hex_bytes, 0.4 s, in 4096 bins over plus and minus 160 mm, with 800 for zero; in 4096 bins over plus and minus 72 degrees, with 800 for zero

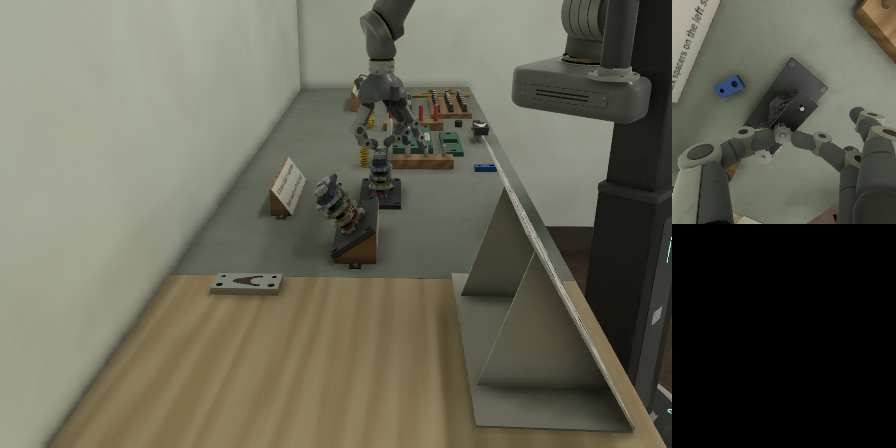R 98 427 1510, 0 100 0, 87 1 49, 19, tips 0 -23 159, 30 94 176, 0 19 161, -30 99 175. Base. Camera 552, -1 38 92, 100 3 0

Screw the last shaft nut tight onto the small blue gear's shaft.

7E67FD8027FB802CFFF97800800800800800800800800800800800800800800800
